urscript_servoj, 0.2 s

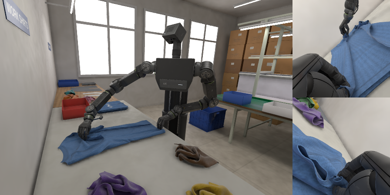R joints 5 60 -28 64 152 -28 -99, 490 -478 31, 37 14 -92, 86 33 39, 1, tips 14 36 102, 18 50 105, 3 50 105, -11 46 103, -24 47 92. L joints -37 19 -56 115 -64 -25 49, 151 -80 26, 32 -28 -91, -69 59 -42, 0, tips 13 -37 103, 18 -46 106, 3 -45 104, -11 -41 102, -23 -43 92. Torso joints 813. Base. Camera 1142 157 514, -92 -32 -24, -34 94 3
servoj([0.0925, 1.0538, -0.4847, 1.1216, 2.6478, -0.4914, -1.7273]) # right
rq_move(251) # right
set_thumb([0.014, 0.036, 0.102]) # right
set_index([0.018, 0.050, 0.105]) # right
set_middle([0.003, 0.050, 0.105]) # right
set_ring([-0.011, 0.046, 0.103]) # right
set_little([-0.024, 0.047, 0.092]) # right
servoj([-0.6465, 0.3244, -0.9807, 2.0011, -1.1218, -0.4355, 0.8592]) # left
rq_move(255) # left
set_thumb([0.013, -0.037, 0.103]) # left
set_index([0.018, -0.046, 0.106]) # left
set_middle([0.003, -0.045, 0.104]) # left
set_ring([-0.011, -0.041, 0.102]) # left
set_little([-0.023, -0.043, 0.092]) # left
set_torso([0.813])
set_base([0.000, 0.000, 0.0000])

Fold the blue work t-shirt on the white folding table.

servoj([0.1504, 1.1156, -0.5921, 1.1650, 2.5009, -0.4433, -1.5215]) # right
rq_move(216) # right
set_thumb([0.012, 0.026, 0.104]) # right
set_index([0.018, 0.053, 0.105]) # right
set_middle([0.003, 0.053, 0.105]) # right
set_ring([-0.011, 0.053, 0.103]) # right
set_little([-0.024, 0.053, 0.092]) # right
servoj([-0.6377, 0.3215, -0.9862, 2.0026, -1.1064, -0.4433, 0.8461]) # left
rq_move(229) # left
set_thumb([0.012, -0.028, 0.105]) # left
set_index([0.017, -0.049, 0.106]) # left
set_middle([0.003, -0.049, 0.105]) # left
set_ring([-0.011, -0.048, 0.102]) # left
set_little([-0.022, -0.048, 0.092]) # left
set_base([0.000, 0.000, 0.0003])
